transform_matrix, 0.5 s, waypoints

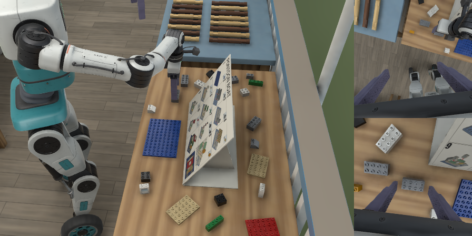R 523 -83 46, -1 0 -100, -39 -92 0, 82. L 430 100 353, 0 0 -100, 0 -100 0, 128. Base. Camera 179 -1215 1067, 21 67 -71, 95 -31 -1
right matrix: 0.921 -0.390 -0.005 0.523 -0.389 -0.921 0.005 -0.083 -0.007 -0.002 -1.000 0.046; gripper: 0.082
left matrix: 1.000 0.001 0.000 0.430 0.001 -1.000 0.000 0.100 0.000 0.000 -1.000 0.353; gripper: 0.128
base: 0.000 0.000 0.000

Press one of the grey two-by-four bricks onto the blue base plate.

right matrix: 0.921 -0.389 0.001 0.524 -0.389 -0.921 0.002 -0.082 0.000 -0.002 -1.000 0.019
left matrix: 1.000 0.001 0.000 0.431 0.001 -1.000 0.000 0.100 0.000 0.000 -1.000 0.353
